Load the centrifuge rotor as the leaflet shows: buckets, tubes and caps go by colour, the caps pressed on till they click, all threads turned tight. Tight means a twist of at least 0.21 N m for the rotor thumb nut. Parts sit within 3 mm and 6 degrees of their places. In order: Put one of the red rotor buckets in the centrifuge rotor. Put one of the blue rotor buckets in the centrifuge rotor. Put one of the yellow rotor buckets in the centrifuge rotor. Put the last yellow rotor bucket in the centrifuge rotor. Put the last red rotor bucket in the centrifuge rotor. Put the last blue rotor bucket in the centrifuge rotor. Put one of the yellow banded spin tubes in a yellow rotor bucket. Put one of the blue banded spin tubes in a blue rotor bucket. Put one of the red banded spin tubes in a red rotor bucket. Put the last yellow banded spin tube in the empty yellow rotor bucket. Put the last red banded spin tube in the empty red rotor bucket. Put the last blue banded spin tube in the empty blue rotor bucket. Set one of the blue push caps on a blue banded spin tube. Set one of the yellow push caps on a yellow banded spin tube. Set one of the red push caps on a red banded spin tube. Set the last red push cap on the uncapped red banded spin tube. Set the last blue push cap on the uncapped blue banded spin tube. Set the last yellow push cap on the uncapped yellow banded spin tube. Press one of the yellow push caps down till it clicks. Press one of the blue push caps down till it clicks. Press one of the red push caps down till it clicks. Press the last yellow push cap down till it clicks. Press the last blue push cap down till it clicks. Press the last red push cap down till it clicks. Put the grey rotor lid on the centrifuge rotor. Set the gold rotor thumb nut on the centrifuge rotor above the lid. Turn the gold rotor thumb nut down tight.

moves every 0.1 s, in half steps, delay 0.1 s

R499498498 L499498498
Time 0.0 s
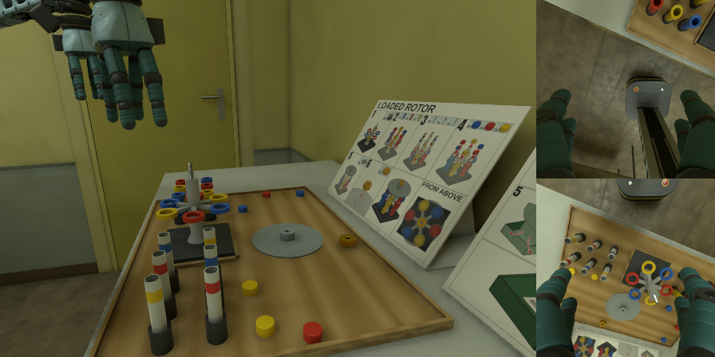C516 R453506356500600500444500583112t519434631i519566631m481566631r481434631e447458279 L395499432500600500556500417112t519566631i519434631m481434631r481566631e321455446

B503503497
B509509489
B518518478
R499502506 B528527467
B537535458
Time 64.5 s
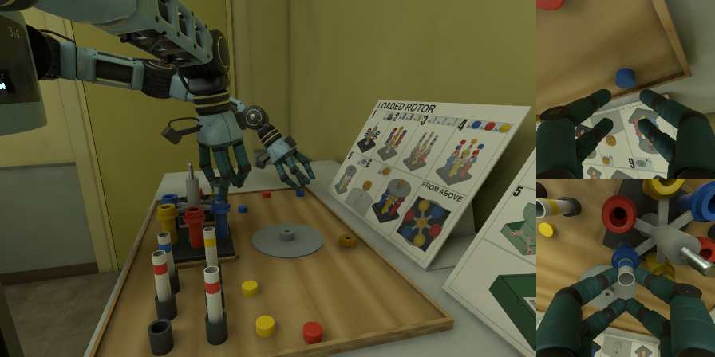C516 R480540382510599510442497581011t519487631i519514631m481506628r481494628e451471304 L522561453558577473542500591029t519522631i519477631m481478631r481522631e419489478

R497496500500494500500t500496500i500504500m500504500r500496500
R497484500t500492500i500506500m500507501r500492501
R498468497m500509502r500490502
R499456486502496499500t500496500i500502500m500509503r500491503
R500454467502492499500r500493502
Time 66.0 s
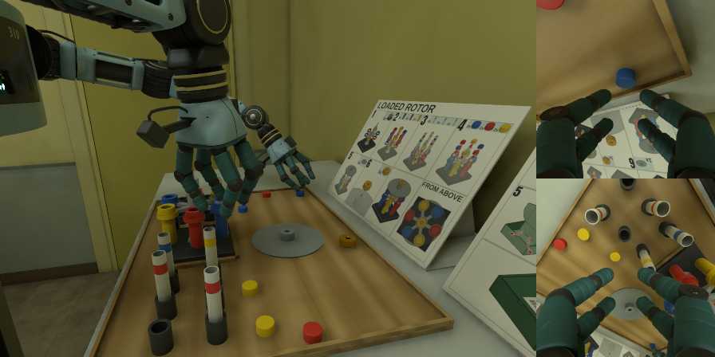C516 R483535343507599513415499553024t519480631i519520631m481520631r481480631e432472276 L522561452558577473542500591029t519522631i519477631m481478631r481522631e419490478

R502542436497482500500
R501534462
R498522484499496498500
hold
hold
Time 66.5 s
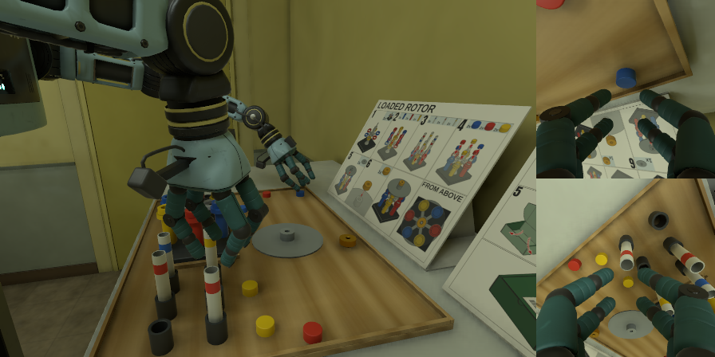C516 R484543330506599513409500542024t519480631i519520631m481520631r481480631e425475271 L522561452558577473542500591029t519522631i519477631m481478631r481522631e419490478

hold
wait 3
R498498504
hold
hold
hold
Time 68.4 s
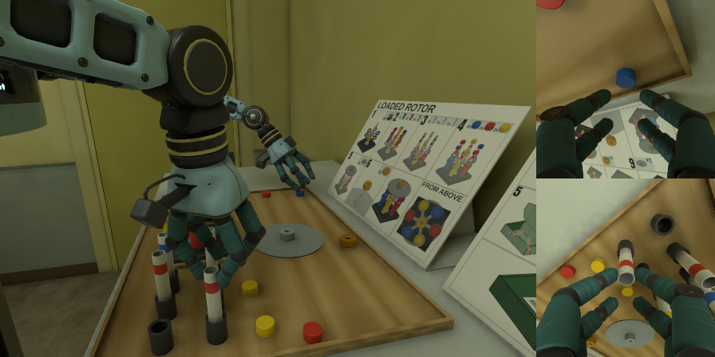C516 R484549330505599513409500541015t519486631i519516631m481516631r481484631e426477272 L522561452558577473542500591029t519522631i519477631m481478631r481522631e419490478

Rr500504500
Rt500503499i500496499m500497499r500502499
Rt500507497i500489496m500493497r500507497
R497500500t500511495i500483493m500488494r500512494
R497490500i500483493m500488494r500512495
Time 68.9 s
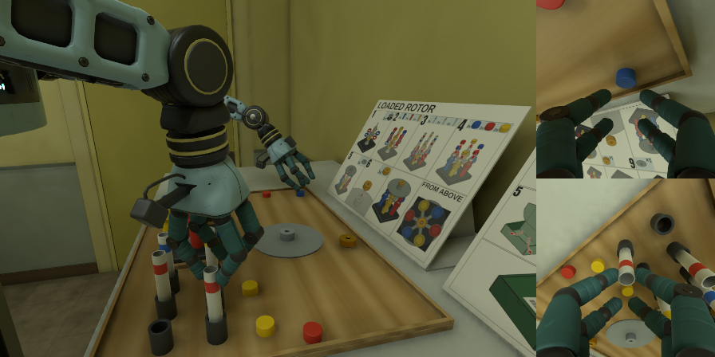C516 R484549330506599513409500542012t519487631i519515631m481509630r481490629e426477272 L522561452558577473542500591029t519522631i519477631m481478631r481522631e419490478

R497474500t500511496i500483493r500509496
R498442501e497482500
R497406502e497476500
R500382517500496500500t500510496e508470507
R503374538500490500500e526468521
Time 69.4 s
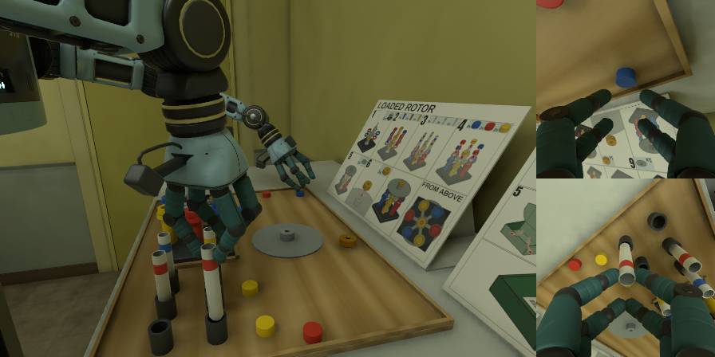C516 R484539330506599513409500542011t519488631i519515631m481506628r481494628e425475271 L522561452558577473542500591029t519522631i519477631m481478631r481522631e419489478

R508384567498482501500e546464538
R507400592498476501500e561460554
R504418612500470500500
R499432621500466500500
R488444627500462500500
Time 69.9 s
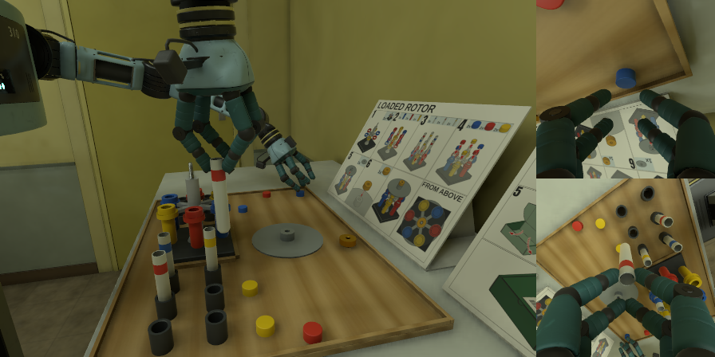C516 R486518346504599513404500528011t519488631i519515631m481506628r481494628e433468278 L522561452558577473542500591029t519522631i519477631m481478631r481522631e419490478

R477458630500462500500
R467468630502460499500
R459476628502460499500e547476585
R447486625502460499500
R435494619502460499500
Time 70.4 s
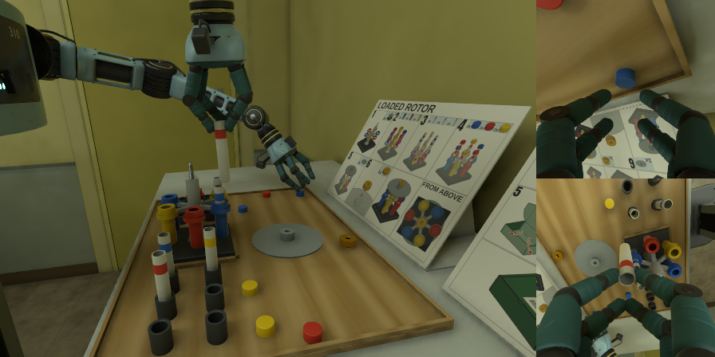C516 R480510372500599513400500501011t519488631i519515631m481506628r481494628e445462295 L522561453558577473542500591029t519522631i519477631m481478631r481522631e419489478

R424506615503460500500
R415516607503460500500
R415530597501464502500
R420546580500470500500
R436552558500478500500
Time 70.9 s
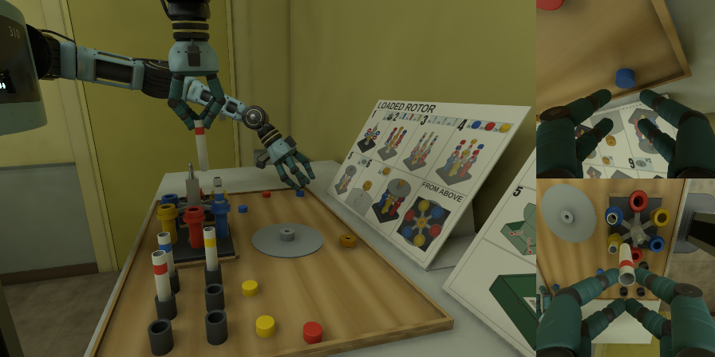C516 R465513395496599513404500474011t519488631i519515631m481506628r481494628e451460311 L522561453558577473542500591029t519522631i519477631m481478631r481522631e419489478

R458550534503486500500
R478536514
R490520503
hold
R497502500500500500500
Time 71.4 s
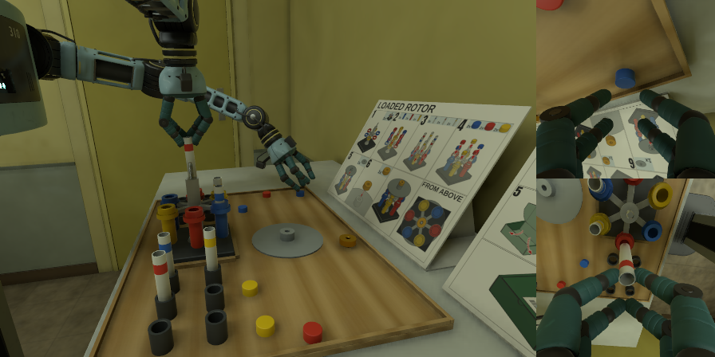C516 R458521401495599513406500466011t519488631i519515631m481506628r481494628e453463317 L522561453558577473542500591029t519522631i519477631m481478631r481522631e419489478

hold
hold
R503504500500500503500
R506508501499500506500
R506516501
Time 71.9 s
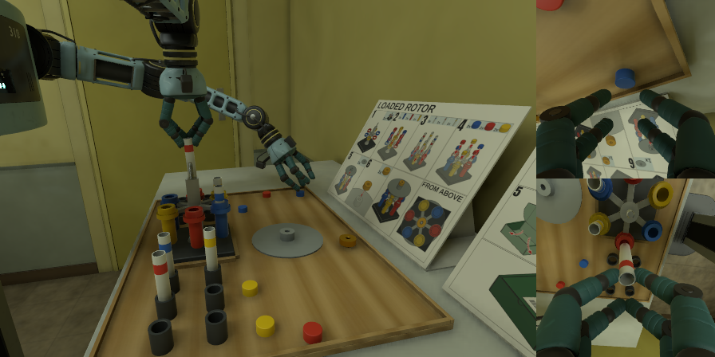C516 R458521401494599513406499466011t519488631i519515631m481506628r481494628e453464318 L522561453558577473542500591029t519522631i519477631m481478631r481522631e419489478

R502524499498498504500
R500538497
R499552498e502514503
R499560498e503520508
R499564498
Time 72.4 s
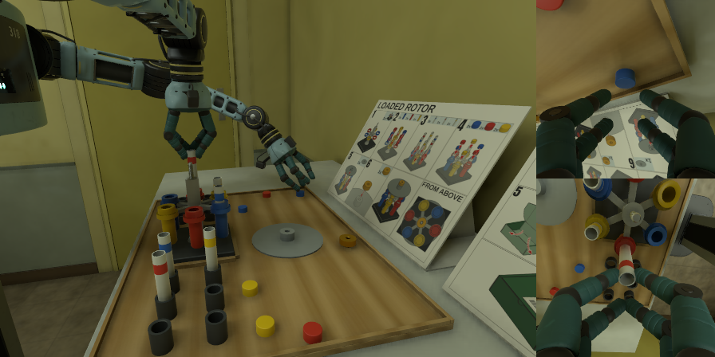C516 R459529401492599512406496465011t519488631i519515631m481506628r481494628e454467319 L522561453558577473542500591029t519522631i519477631m481478631r481522631e419489478

R499558498
R497550500i500482493
R497538500
R497526500
hold
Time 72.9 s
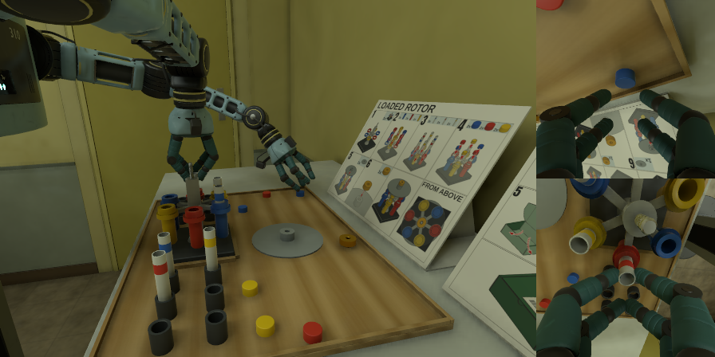C516 R459539401492599512406496465011t519488631i519515631m481506628r481494628e454471320 L522561453558577473542500591029t519522631i519477631m481478631r481522631e419490478

hold
hold
R499500498
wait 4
R498502497
hold
hold
hold
R498500497t500507498i500486495m500494498r500506498
